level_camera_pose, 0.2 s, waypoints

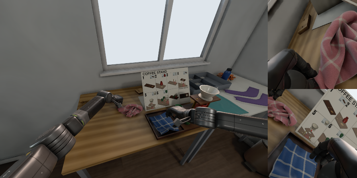R 223 473 384, -5 98 17, -28 -17 94, 51, tips 15 14 124, 21 79 125, 4 80 125, -12 80 122, -27 82 109. L -111 553 579, -5 99 16, -55 11 -83, 0, tips 14 -42 125, 22 -50 126, 3 -47 125, -13 -46 122, -28 -48 110. Base. Camera 1352, 1 55 83, 100 -1 0
R556618346495598517472483594051t500500500i500500500m500500500r500500500l500500500 L472638395495599516445511417000t500500500i500500500m500500500r500500500l500500500 B500500500

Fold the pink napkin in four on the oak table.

Ri500501500r500499500 Lt505471486i497517493m502508495
